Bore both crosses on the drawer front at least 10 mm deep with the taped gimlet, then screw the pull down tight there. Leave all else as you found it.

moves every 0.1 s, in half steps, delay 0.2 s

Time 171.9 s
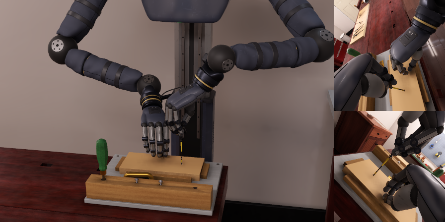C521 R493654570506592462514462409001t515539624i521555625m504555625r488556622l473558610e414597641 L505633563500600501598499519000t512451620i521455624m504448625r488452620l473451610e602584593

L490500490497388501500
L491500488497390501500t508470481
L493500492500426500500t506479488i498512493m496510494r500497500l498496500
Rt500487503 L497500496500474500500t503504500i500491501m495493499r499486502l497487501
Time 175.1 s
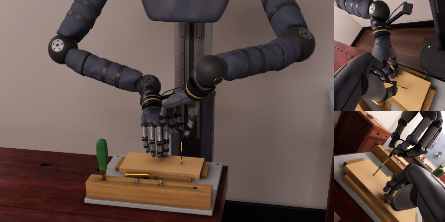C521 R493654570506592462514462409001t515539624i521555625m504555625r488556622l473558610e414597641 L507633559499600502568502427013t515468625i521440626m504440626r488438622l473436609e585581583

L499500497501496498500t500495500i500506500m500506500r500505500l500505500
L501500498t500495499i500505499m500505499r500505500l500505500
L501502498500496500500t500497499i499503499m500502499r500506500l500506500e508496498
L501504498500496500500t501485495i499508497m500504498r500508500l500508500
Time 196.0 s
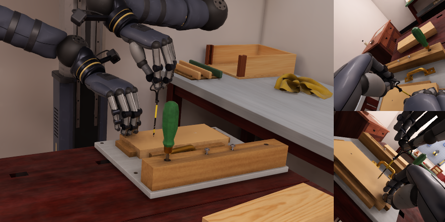C517 R484591501530592475571461441001t515539624i521555625m504555625r488556622l473558610e380525510 L497565500531594486424533556000t514456624i522451625m504448626r487453622l472451609e527534571

L501510497
L500514500
L500512500
L502510499500500500500i498507497
Lt503490497i498508497m500504498
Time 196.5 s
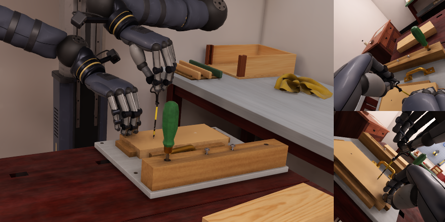C517 R484591501530592475571461441001t515539624i521555625m504555625r488556622l473558610e380525510 L498566500531594486424534556000t513456623i522450625m504448626r487453622l472451609e527534571

Rt500481502 Lt504489496i499509497
hold
L499508496504524505500i499510496
L495508493509568512500e589488527
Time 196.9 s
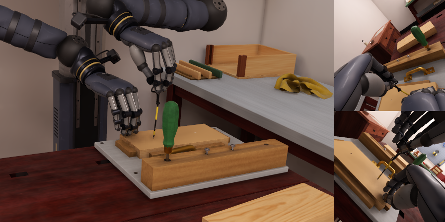C517 R484591501530592475571461441001t515539624i521555625m504555625r488556622l473558610e380525510 L498567500531594485424534555000t512455623i521450626m504448626r487453622l472451609e526534571

L499508496514600516500m500505498e631468540
L504508501521610516500r500499500e641448543
Rt499482504 L506508504524610513500m500506497e629428534
Rt499483504 L503508503524610508500r500497501e608412516
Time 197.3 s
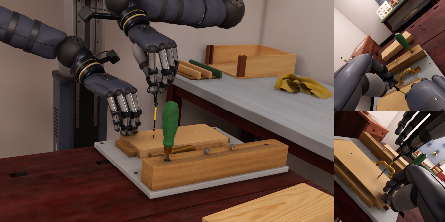C517 R484591501530592475570461441002t516538623i521555625m504555625r488556622l473558610e380525510 L496567499518596481452526584000t512454623i522451625m504447626r487454621l472451609e542531576

Rt500484504 L501508502523602504500m501507496e581406494
L503508501520588501500m501508496r499496502e554406474
L503506501519578500500t504489496e530410459
Rt500484503 L506506500516574498500
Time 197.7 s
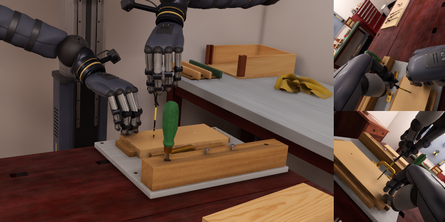C517 R484591501530592475571461441002t515538624i521555625m504555625r488556622l473558610e380525510 L496567500501600490526509596000t512454623i522451625m504445626r488456620l472451609e565514578

L506506500508570499500
L506506500504566499500
L506506500502568499500
L506506500502574499500e475522484
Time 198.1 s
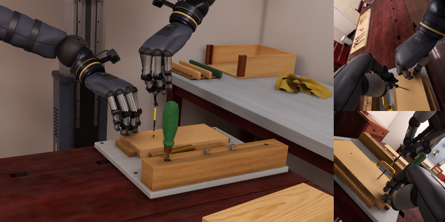C517 R484591501530592475571461441001t515539624i521555625m504555625r488556622l473558610e380525510 L496567500500600499573500568000t512455623i522450625m505446626r487453622l472451609e569497570

L504504501503578501500m500506497r500501500e463540481
L504506501503586501500
L506506498500598500500
L506506498500608500500
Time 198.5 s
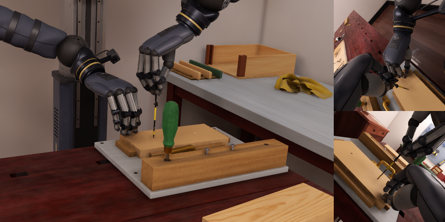C517 R484591501530592475571461441001t515539624i521555625m504555625r488556622l473558610e380525510 L497567501500600500598500522000t513455623i522450626m504447625r487452622l472451609e564500566

L506506498501612497500
Rt500484503 L505506496501612497500e396476431
L504506494501612497500
Rt500485503 L504502494501596497500
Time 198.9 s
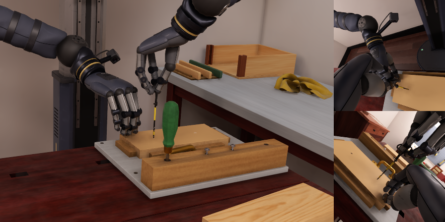C517 R484591501530592475571461441001t515539624i521555625m504555625r488556622l473558610e380525510 L497567501499600499586500448000t513455623i522450626m504447625r487452622l472451609e548501554

L502498495501554497500
L503496497
Lt503488495m500505498
L504498499
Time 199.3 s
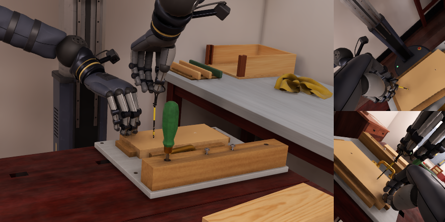C517 R484591501530592475571461441001t516539624i521555625m504555625r488556622l473558610e380525510 L497567500500600500538500408000t513455623i522450626m504447625r487452622l472451609e530497544

Lt502488495
Lm500505498
Lt502493498i499506498m500503499
Lt501499500i500501500m500501500
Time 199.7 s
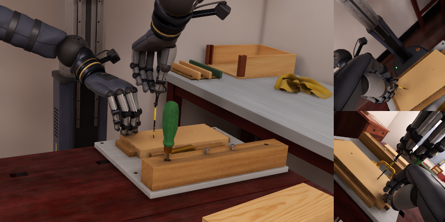C517 R484591501530592475571462441001t515539624i521555625m504555625r488556622l473558610e379525510 L498567500500600500537500407000t512455623i522450626m504447625r487452622l472451609e530497544

Lt500501500i500499500m500499500r500499500l500499500
Lt500502500i500496501m500497500r500497500l500497500
Lt500503499i500495500m500496499r500495500l500496500
Li500495500m500497499l500496500
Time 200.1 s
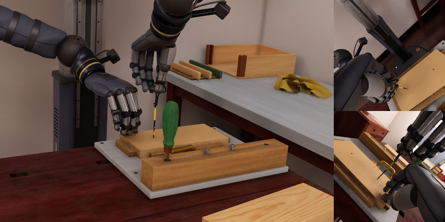C517 R484591501530592475571462441001t515539624i521555625m504555625r488556622l473558610e379525510 L498567500501600500537500407000t512458624i522449626m504446626r487452622l472451609e530496544

Li501495500m500499500r500498500
Li501495500
Lt501506501i501489500m500496501r500491500l498491500
Lt502514501i500484500m500488500r501487500l500487500
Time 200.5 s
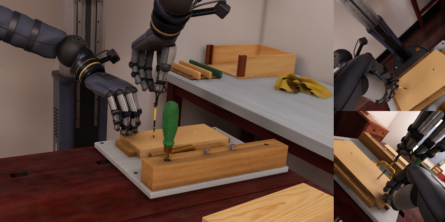C517 R484591501530592475571462441001t515539624i521555625m504555625r488556622l473558610e380525510 L498566500501600500537500407000t512460623i522448626m504443625r487447622l472446609e530496544

Li499485500l500487500
Lt502509501i499491499r500490499l500490500
Ll501494500
Rt499485503 Lt501502500
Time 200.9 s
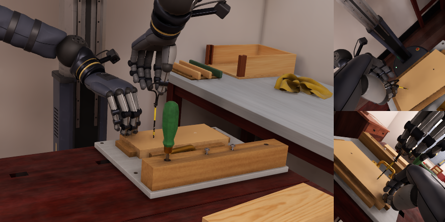C517 R484591501530592475571462441001t515539624i521555625m504555625r488556622l473558610e380525510 L498566500501600500537500407025t514472624i521433626m504432625r488435622l472433609e530496544

Lr500499500
hold
L501496497
L501486497
L501474497
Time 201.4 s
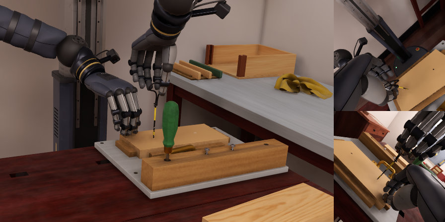C517 R484591501530592475571462441001t515539624i521555625m504555625r488556622l473558610e380525510 L498566500501600500537500407029t515475624i521431625m504431625r487431621l473429609e530496544

L502466499
L502468499
L502482499
L499496498
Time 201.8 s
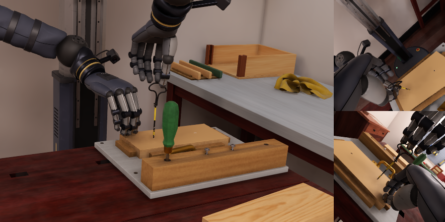C517 R484591501530592475571462441001t515539624i521555625m504555625r488556622l473558610e380525510 L498561500501600500537500407029t515475624i521431625m504431625r487431621l473429609e532494544

Le499492498
hold
hold
Rt499486504
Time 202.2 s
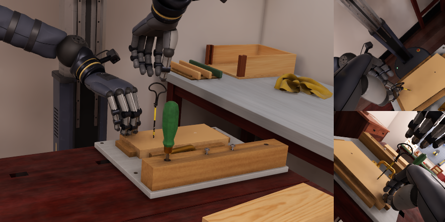C517 R484591501530592475571462441001t515539624i521555625m504555625r488556622l473558610e380525510 L498559500501600500537500407029t515475624i521431625m504431625r487431621l473429609e533493544

R490504497t499481503i500504500m500504500r500504500l500504500 L507500502501490502500t500499500i500501500m500501500r500501500l500501500
R476478487501498504500t500480503 L518496508501464502500t500494499i500503499m500502499
R461452476503488508500t499478502i500506500m500506500r500506500l500506500 L531494514500440500500t500499500i500501500m500501500r500504500l500503500
R457430469505466513500t499490500i500506501m500507501r500506500l500506500 L537492521500426500500t500497500i500502500m500501500r500503500l500503500
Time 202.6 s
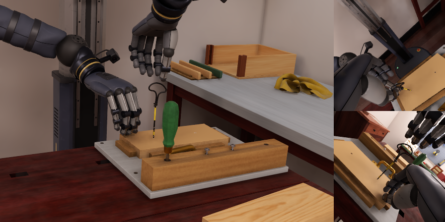C517 R483591501530592476571462441003t516538625i521556625m504556625r488557622l473558610e379524510 L498559501500600500540500408029t515475624i521431625m504431625r487431621l473429609e535492544

R455420470507450519500t500507498i500503500m500503500r500502500l500502500 L539490524500422500500t500501501i500500501r500501500l500501500e603502567
R463430473507452519500t500507497i500506500m500506500r500506500l500506500 L533492522500432500500t500497500i500504500m500505500r500503500l500503500
R474450482507460512500i500505500m500505500r500505500l500505499 L525494516500448500500t500499500i500501500m500501500l500503500
R483464487506466511500e496430476 L519496510501460502500t501493499i500504499m500502500
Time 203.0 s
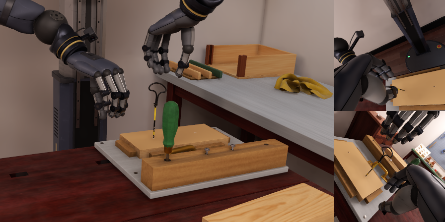C517 R474578496525596485585471456028t514520627i521563626m504563625r488563622l473565610e368506502 L505557504500600500579500439024t515472624i521434625m504432625r487434621l473432609e554494555

R484468486503470509500i500502500l500502500e501436478 L516496509501464502500t500499500i500502500
R487468488503470509500e513426472 L517498511500462500500t500494498i500504499m501502499
R487468488503470509500e526412467 L519498512498462501500t499500500i499500500m500501500
R491476488503480508500e516436479 L515496507498474501500t500502501i500499500
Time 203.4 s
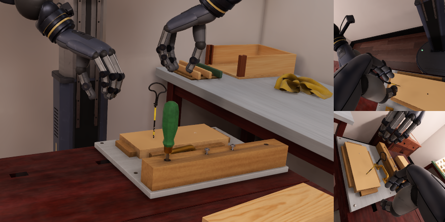C517 R469569493519598494596480480027t515525624i521568626m504568625r488568622l473570609e366489496 L510556507500600500595500469017t516468624i521437625m504435625r487437621l473435609e565495565

Re501486497 Lt500501500i500500501
R498500501e488518509 L498500501t501494498i500504499m500502499
Re485524512 Lt500501500i501500500m500501500
Re484528514 Li500499500
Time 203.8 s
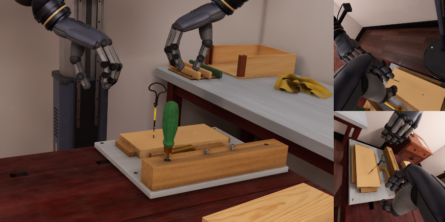C517 R468564491515599498599485494028t515525624i521568625m504568625r488568622l473571609e369477492 L513555509500600500599500488017t515468624i521437625m504436625r487437621l473435609e571494571

Re485532516
Re485532516 L503502501t500502501
Re485530516
Re487532517
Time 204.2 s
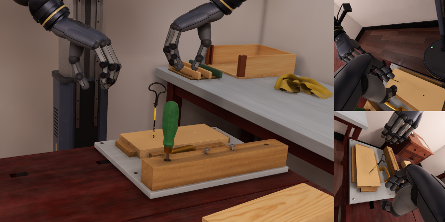C517 R467564491515599498599485494028t515525624i521568625m504568625r488568622l473571609e366483495 L512555508500600500599500488016t515469624i521438625m504437625r487437621l473435609e571494571

Re488534519
Re488532519
Re490530519
Re492534520
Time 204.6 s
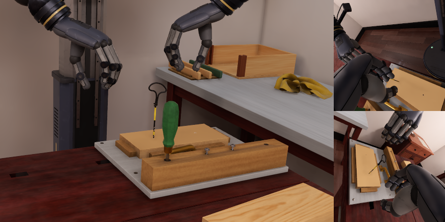C517 R467564491515599498599485494028t515525624i521568625m504568625r488568622l473571609e363490499 L513556508500600500599500488017t515469624i521438625m504437625r487437621l473435609e571494571

Re492534520
Re493534522
Re496536523
R500498500500496500500i500501500m500501500r500501500l500501500e499534520 L501500502500494500500t500497500i500502500m500503500r500502500l500503500
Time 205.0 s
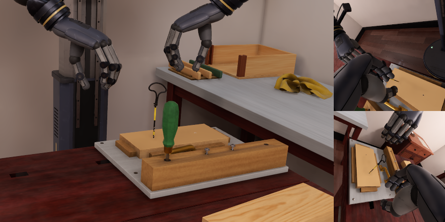C517 R467564491515599498599485494028t515525624i521568625m504568625r488568622l473571609e361497503 L513556509500600500599500488017t515469624i521438625m504437625r487437621l473435609e571495571

R508490497498470505500e518520496 L510506509499466503500t500495499m500501500
R517482494497444510500e541510472 L518508515498436505500t500498500m500502500l500502500
R526474495497430510500e561512463 L526512518496420508500t500497499i500501500r500503500l500503500
R532478499496426508500 L524516519495418508500t500500501r500503500
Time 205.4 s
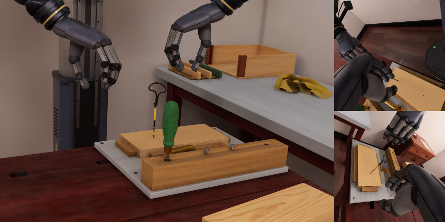C517 R467564490513599499599487503028t515525624i521569625m504569625r488569622l473571609e362504506 L513556509499600499600500498013t515467624i521439625m504438625r487438621l472437609e573495574

R534480500495424508500 L518520519495418508500t500496499i500502500m500501500r500505500l500504500
R530484502495428508500 L508518516495422508500t500498500i500503500m500504500e518526574
R528486501496432508500 L504518516493428509500i500501500m500501500e503552573
R526490501496434508500 L504520516493430509500t500494498i500503499m500502499e487576575
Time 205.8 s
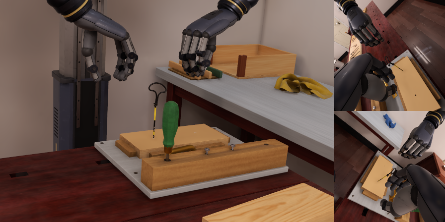C517 R473559490507600501584494553029t515525624i521569625m504569625r488569622l473571609e377507498 L518559513496600495583506555010t515465624i521440625m504439625r487442621l472440609e582495592

R529492504496438506500 L499526515490432508500t500501500i500501500m500501500e469592573
R529498511497444503500 L490536514485438505500t500497499i500503499e451602569
R528502513499446503500 L479540514480442503500t500503501i500499500m500499500e436604564
R528504513499448503500 L473544514479444501500t500497499i500501499m500501499
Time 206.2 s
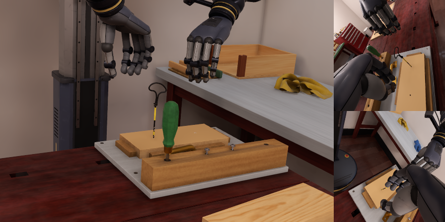C517 R479556490501600501549499587029t515525624i521569625m504569625r488569622l473571609e396507491 L518564516494599486544515588003t515461623i521443625m504442625r487444621l472442609e579510608

R536506517498440501500 L467556508477442502500t501492498i500503499m500502499
R545510524500426500500 L458572502475442503500t501489496i500506498m501503499
R546512526500428500500 L460578495482456502500
R538510522500442500500 L469570484492478501500t499505502i500499501m500501501
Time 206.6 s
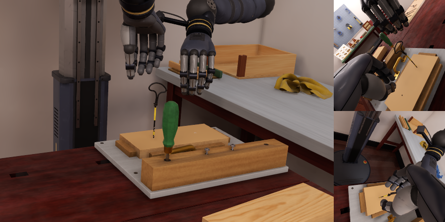C517 R486557493500600500509500600029t515525624i521569625m504569625r488569622l473571609e413506490 L513573518500595470504530595000t515459622i521445624m504443624r487444621l472442609e562532621

R524506513498462501500 L480556480t500505502i500497501m500498501e456522484
L491544486501498497500t500503502i500498501m500498501e480510486
R500502500500498500500 L495532493t500502501m500499500
L496522499t501496498i500503499m500502499
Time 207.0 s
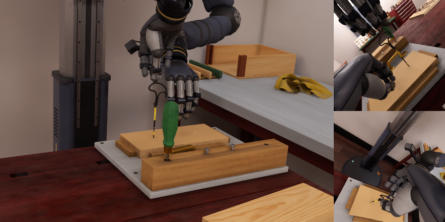C517 R494559498500600500466500594029t515525624i521569625m504569625r488569622l473571609e431505492 L507588515506593463484538591000t515459623i521444625m504444625r487444621l472442609e543544624

L498512501t500501500i500501500m499500500
L501510502t501497499i500502499m500501500
R501500497 Lt501494498i500504498m500502499
Lt501493498i499506498
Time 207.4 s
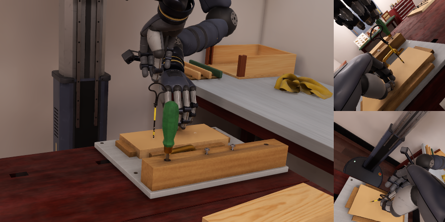C517 R494559498500600500465500594029t515525624i521569625m504569625r488569622l473571609e431505492 L506592514507593463484538591000t515456622i521444625m504444624r487444621l472442609e541545623

Lt501494498
hold
hold
R501498502 Lt501504502i500501500m500499501
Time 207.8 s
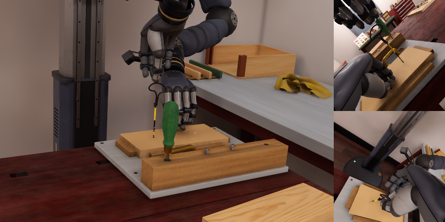C517 R494559498500600500465500594029t515525624i521569625m504569625r488569622l473571609e431505492 L506592514507593463484538591000t515453621i521444625m504445624r487444621l472442609e541545623

Lt500506502i501500500
Lt501503501i501501499
Lt501497499i500505498m500502499
Lt502494498i499507498
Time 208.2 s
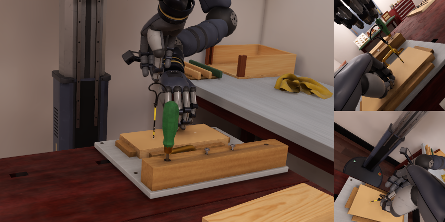C517 R494559498500600500465500594029t515525624i521569625m504569625r488569622l473571609e431505492 L506592514507593463484538591000t515454621i521443625m504444625r487444621l472442609e541545623

R499504498
R499518496504500501500 Lt501495498i500505498
R499532496506500500500t500504500i500495500m500495500r500495500l500495500 Lt500504501i500501499m500499500
R499538498 Lt500510503i500499501m500499501
R500536500t500504500i500494500m500495500r500495500l500495500 Lt500511503i500500501
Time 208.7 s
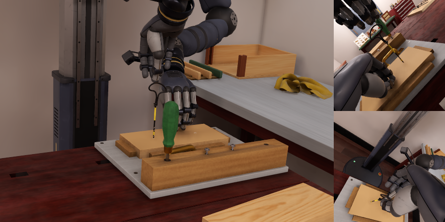C517 R494561498500600501465499594029t515525624i521569625m504569625r488569622l473571609e432505492 L506592514507593463484538591000t515453621i521444625m504445624r487444621l472442609e541545623

R501526502t500504500i500494500m500495500r500495500l500495500 Lt500512504m500500501
R500514500i500494500m500495500r500495500l500494500e506500500 Lt500512504
R500506500t500503500i500494500m500495500r500495500l500494500e501494497 Lt500512504i500501499
R500502500500502500500t500503500i500494500m500495500r500495500l500494500 Lt501513505
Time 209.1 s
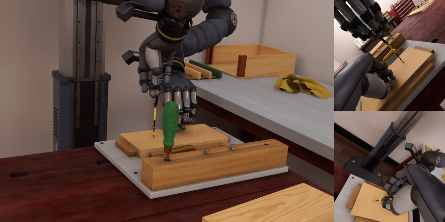C517 R494568498500600503465497594018t515530624i521562626m504563625r488563622l473565610e433508494 L506592514507593463484538591000t515455621i521443626m504444625r487444621l472442609e541545623

R500500500500504500500t500504500i500494500m500495500r500495500l500494500 Lt501514505
R500500500500504500500i500494500m500495500r500495500l500494500 Lt501515504
R500500500500504500500t500504500m500495499r500494500l500495500 Lt501516504
Rt500504500i500497499m500495499 Lt501517503
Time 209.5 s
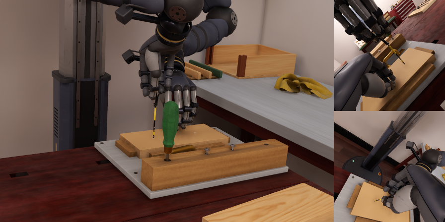C517 R494569498500600503466498594007t515534624i521555626m504556626r487557622l472558610e433508494 L506592514507592462484538591000t515456623i521444625m504444625r487444621l472442609e541545623

R500502500500504500500t500504500m500497500 Lt501518504
R501502502500514500500t500501500i500498499m500501500 Lt501518503
R499504509496550501500t501509497i500494498m500499499r500498499l500496500 Lt501519504
R499506515494588500500t502517494i499490497m500497498r501497499 Lt500519503
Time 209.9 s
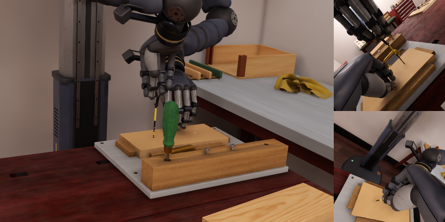C517 R494569498500600503469498595000t515537624i521550625m504551625r487552622l472553610e432508494 L506591514507592462484538591000t515458624i521444625m504444625r487444621l472442609e541545623

R497504516496606499500t503522490i498487495m500495497r501496498 Lt500519503
R500500511500608500500t503522490i498487494m500495498e396524506 L498514505
R503500509502608499500t504521490i499485493m500495498e402516510 Lt500519503
R510498509499608498500
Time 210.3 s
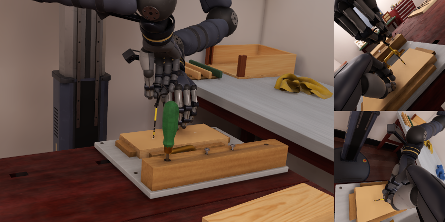C517 R494570501500600499522501597000t514542623i520549625m504550624r488550622l472549610e417513494 L506591514507592462484538591001t516460624i521444625m504444625r487444621l472442609e541545623

R512498509499606498500m501496498e423522524 Lt500519504
R512498509501604497500t504520491i497487494e443552548 Lt500519504
R512498504499606498500e465586581
R511500500499610498500m500495498e488588590
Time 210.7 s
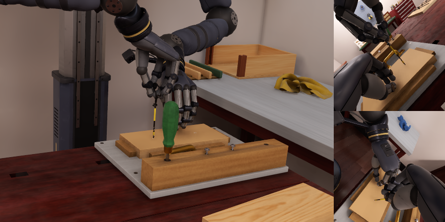C517 R495570502499600500585501552000t514544622i524547624m504549624r488550621l472549610e399517497 L506591514507592462484538591001t515461623i521444625m504444625r487444621l472442609e541545623

R512500498498610501500i501485493e510574581 Lt500520503
R513498495498608501500
R512498493498610501500
R510500492498602501500r500498499
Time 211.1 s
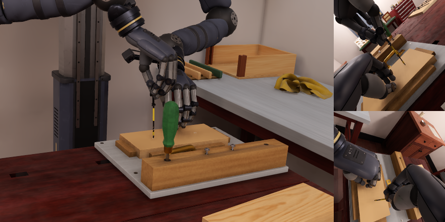C517 R497570503500600501597501477000t512543622i517549625m504550624r488550621l472549610e395534514 L506591514507592462484539591002t515461624i521444625m504444625r487444621l472442609e541545623

R507500495497562499500t505510496i502494497m500502499r500504500l499506501
R502498499498518501500t504490501i502509501m500516502r498518502l497518501 Lt500518503
R499494498499494503500t503477502i502522501m500525502r499519501l499523500
R499488498500484500500t503475503i501524501m500517501r500519500l501519499 Lt499517503
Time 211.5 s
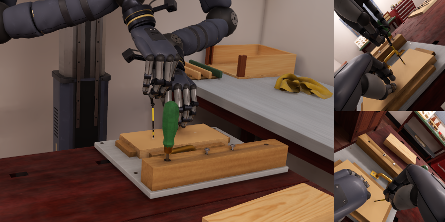C517 R499570502501600500562500422000t512543622i519549625m503550624r488552621l472550610e406544528 L506591514506592462484538591003t515462624i521444625m504444625r487444621l472442609e541545623

R498476501500472500500i501518500m501512499r501509499
R497464503500462500500t500493500r501506499l502507499
R496456501500458500500 Lt500516503
R496456501500452500500t500506500i500494500m500495500r500495500l500497500
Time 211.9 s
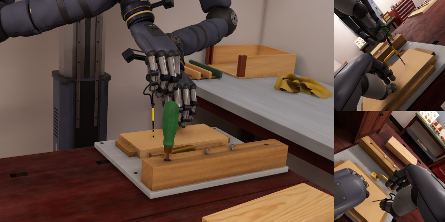C517 R499567502500600500571500429037t515520625i521573626m503572626r487573622l472573610e404542525 L506591514507592462484538591003t515462624i521444625m504444625r487444621l472442609e541545623

R494472500501426502500t500506500i500494500m500495500r500495500l500496500
R490490502501400502500m500495500r500495500l500496500 Lt500515503
R489500498502390499500t500504499i500497499m500499500l500498500
R488502496502388499500t501511498i500494499m500498500
